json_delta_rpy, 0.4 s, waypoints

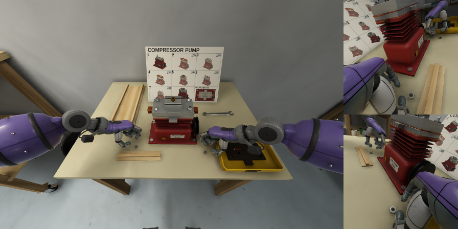R 399 -153 18, -21 27 -94, 72 69 4, 12, tips 18 28 106, 18 66 107, 6 44 74, -10 40 66. L 431 168 19, -22 -26 -94, -69 72 -4, 11, tips 18 -28 106, 18 -66 108, 7 -43 74, -10 -40 66. Base. Head 0 48. Camera 181 0 477, 67 0 -74, 0 -100 0

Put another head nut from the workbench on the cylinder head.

{"right": {"position": {"x": -9.6, "y": 11.2, "z": -21.7}, "rotation": {"roll": 0.0, "pitch": 0.0, "yaw": 2.0}, "middle": {"middle_x": 0.0, "middle_y": 0.1, "middle_z": -0.1}, "ring": {"ring_x": 0.0, "ring_y": 0.1, "ring_z": -0.1}}, "left": {"position": {"x": -13.8, "y": -10.8, "z": -15.7}, "rotation": {"roll": 0.0, "pitch": 0.0, "yaw": -2.1}, "thumb": {"thumb_x": -0.1, "thumb_y": 0.1, "thumb_z": 0.0}, "index": {"index_x": 0.0, "index_y": -0.5, "index_z": -0.7}, "middle": {"middle_x": 0.0, "middle_y": 0.0, "middle_z": 0.1}, "ring": {"ring_x": 0.0, "ring_y": -0.2, "ring_z": 0.3}}}
